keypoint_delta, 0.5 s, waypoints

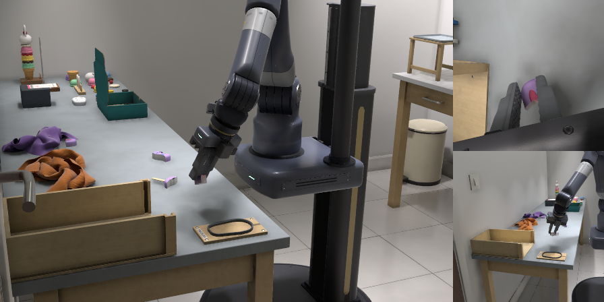R -60 480 1306, -42 90 13, 71 24 66, 21. Base. Camera 1321, 0 31 95, 100 -1 0

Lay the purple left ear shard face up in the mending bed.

R568525415475474444419463462 B500500500
